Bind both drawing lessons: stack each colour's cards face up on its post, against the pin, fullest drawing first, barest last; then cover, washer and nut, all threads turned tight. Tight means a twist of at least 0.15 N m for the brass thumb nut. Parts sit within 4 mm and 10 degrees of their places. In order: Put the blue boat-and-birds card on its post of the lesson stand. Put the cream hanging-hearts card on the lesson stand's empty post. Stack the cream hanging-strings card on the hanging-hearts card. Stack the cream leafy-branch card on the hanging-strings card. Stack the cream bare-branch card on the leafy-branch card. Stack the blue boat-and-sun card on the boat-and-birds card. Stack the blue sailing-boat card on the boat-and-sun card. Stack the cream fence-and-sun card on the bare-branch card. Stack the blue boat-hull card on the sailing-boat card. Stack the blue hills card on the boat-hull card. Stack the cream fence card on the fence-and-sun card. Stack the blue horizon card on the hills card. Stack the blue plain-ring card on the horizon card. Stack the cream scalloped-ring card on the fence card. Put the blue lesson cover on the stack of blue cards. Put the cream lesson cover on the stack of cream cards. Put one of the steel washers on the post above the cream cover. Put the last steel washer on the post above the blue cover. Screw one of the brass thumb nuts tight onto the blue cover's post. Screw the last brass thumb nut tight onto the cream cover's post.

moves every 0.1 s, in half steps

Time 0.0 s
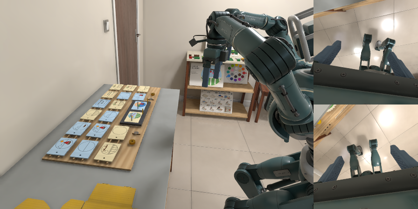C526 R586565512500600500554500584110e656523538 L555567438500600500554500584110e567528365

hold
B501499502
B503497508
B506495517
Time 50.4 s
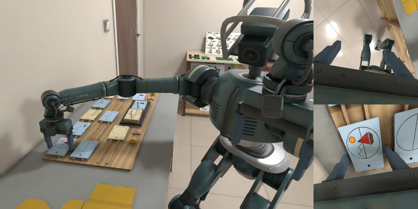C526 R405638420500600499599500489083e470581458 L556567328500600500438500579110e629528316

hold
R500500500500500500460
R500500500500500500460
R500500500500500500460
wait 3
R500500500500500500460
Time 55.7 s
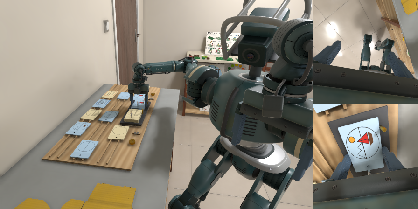C526 R477633518500600501599500487073e548578540 L556567328500600500438500579110e629528316

R500502500498500501511
hold
hold
R500500500
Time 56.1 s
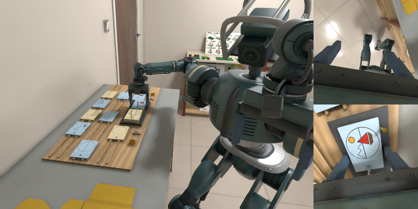C526 R477633518499600500599501487084e548579540 L556567328500600500438500579110e629528316

R500490500
R500474500
R499460513
R496452536
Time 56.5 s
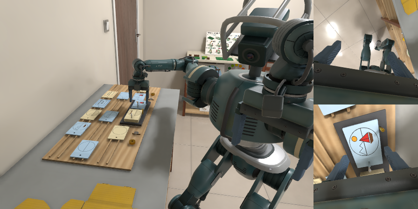C526 R476627520499600500599501487084e549578540 L556567328500600500438500579110e629528316

R490460561500498500500e500500500
R487480581500496500500
R485498593500496500500
R485508597500496500500
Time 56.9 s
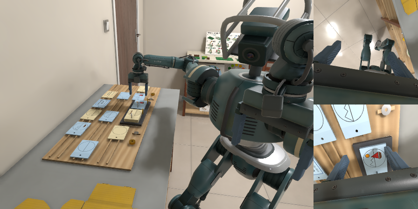C526 R474623538500600499599500489084e549577540 L556567329500600500438500579110e629528316

R485514593e487504500
R487522581502498499500e483508500
R492528558
R495530532
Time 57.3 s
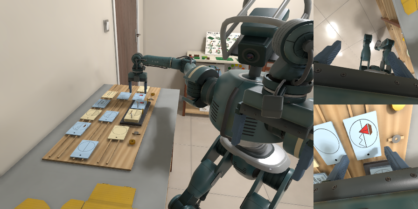C526 R472628553500600499600500490084e546578540 L556567328500600500438500579110e629528316

R496522512
R499512503
hold
R500500500
hold
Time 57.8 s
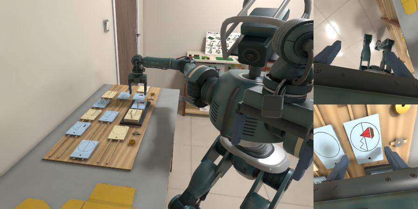C526 R472630554500600500600500490084e545578540 L556567328500600500438500579110e629528316

R501504502
R506510504
R508518505
R506524504
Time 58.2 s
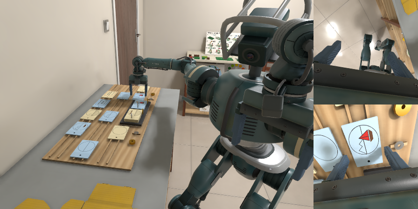C526 R473633555500600500600500490084e546579540 L556567329500600500438500579110e629528316

R503524503
R501518502
R501512502
hold
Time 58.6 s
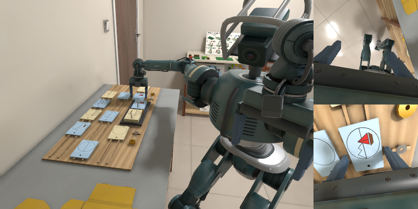C526 R473637555500600500600500490084e546580540 L556567328500600500438500579110e629528316

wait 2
R499500498500500500460
R499500498500500500460
R500500500500500500460
R500500500500500500460
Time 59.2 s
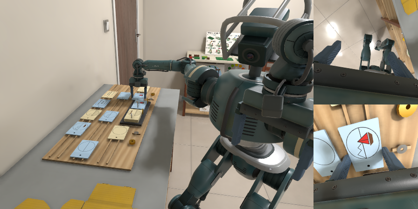C526 R473637555500600500600500490073e546580540 L556567328500600500438500579110e629528316

R500500500500500500490
R500500500500500500490
R500490500500500500490
R500474500e500500500
R503456490
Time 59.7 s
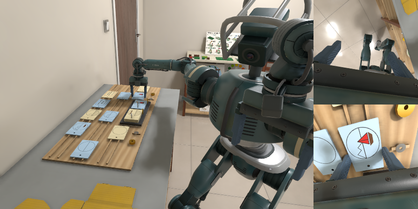C526 R473634555500600500600500490073e546579540 L556567329500600500438500579110e629528316

R504440471
R506440447
R508454424
R509472409e511502500
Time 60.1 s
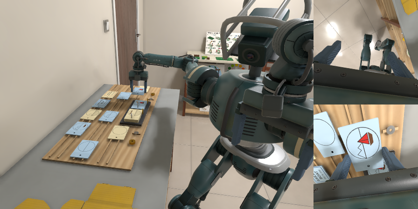C526 R474622544500600500600500490073e548576540 L556567328500600500438500579110e629528316

R509486403
R510494405
R509500414
R507504431498498501500
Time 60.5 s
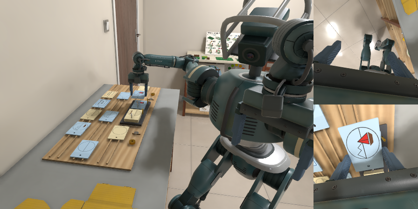C526 R476620526500600500600500490073e548576540 L556567328500600500438500579110e629528316

R505510456
R502510476e494510500
R500506489
R499502498
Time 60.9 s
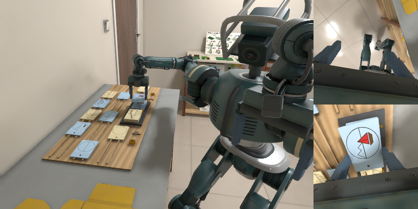C526 R476622518499600500600501491073e548577540 L556567329500600500438500579110e629528316

hold
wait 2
R501502502
R501504502
R501508502
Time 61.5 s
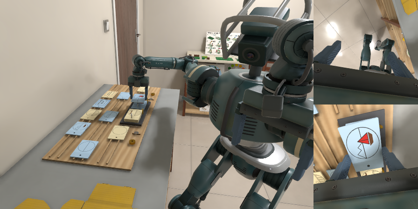C526 R476623518499600500600501491073e548577540 L556567328500600500438500579110e629528316

R500512500
R500520500
R500526500
R500530500
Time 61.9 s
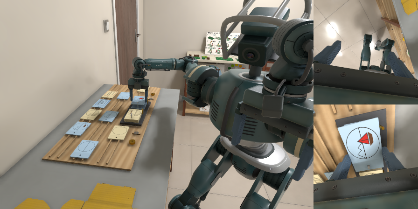C526 R476627518499600500600501491073e548577540 L556567328500600500438500579110e629528316

R500530500
R500526500502506499500
R502516499500510500500
R502508499
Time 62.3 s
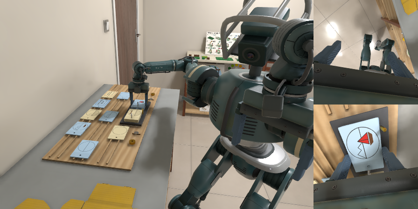C526 R477632518500600500599500488073e548577540 L556567328500600500438500579110e629528316

hold
hold
hold
R500502500498502501511
